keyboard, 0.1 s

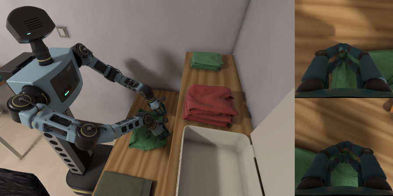R 73 854 597, 56 82 10, 17 0 -99, 0, tips 18 -1 131, 19 8 133, -19 9 132, -19 -7 133. L 68 875 793, 51 85 -13, -22 -2 -98, 0, tips 19 2 131, 19 -7 133, -19 -11 131, -19 5 132. Base. Camera 921, -3 67 74, 100 5 0

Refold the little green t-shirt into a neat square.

R> a5 r6 w2 e1 L> a1 r2 w1 l1
